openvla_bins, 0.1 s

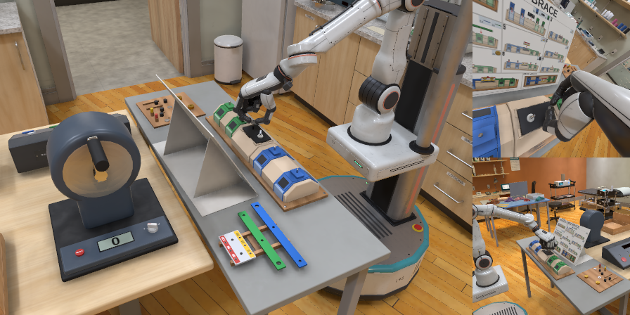R 59 -117 1395, -3 81 58, -95 -21 24, 2, tips 25 50 155, 26 83 156, 9 63 92, -14 61 82, -31 59 74. Base. Camera 825, 2 -81 -59

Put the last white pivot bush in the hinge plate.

128 128 128 128 128 128 0 128 128 128 128 128 128 128 128 128 128 128 128 128 128 128 128 128 128
